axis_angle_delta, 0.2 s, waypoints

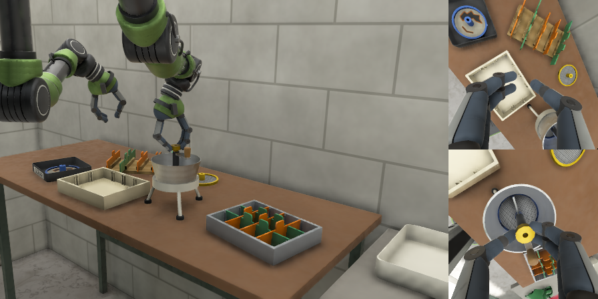R 480 240 194, 15 -3 -99, 98 -10 15, 19, tips 0 -18 143, 12 18 145, -12 19 146. L 390 505 252, 29 25 -92, 92 -36 19, 22, tips 0 20 145, 12 -19 147, -12 -19 147. Base. Camera -125 -812 497, 58 77 -25, 80 -59 3

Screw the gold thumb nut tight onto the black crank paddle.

right position: 0.0 0.3 0.1; rotation: 0.03 0.00 -1.00 34.5; gripper: 0.5; thumb: 0.0 2.6 -1.4; index: 0.0 -2.3 -0.9; middle: 0.0 -2.4 -1.1
left position: 0.0 0.0 0.0; gripper: 2.2; thumb: 0.0 0.0 0.0; index: 0.0 0.0 0.0; middle: 0.0 -0.1 0.0
base: 0.0 0.0 0.0
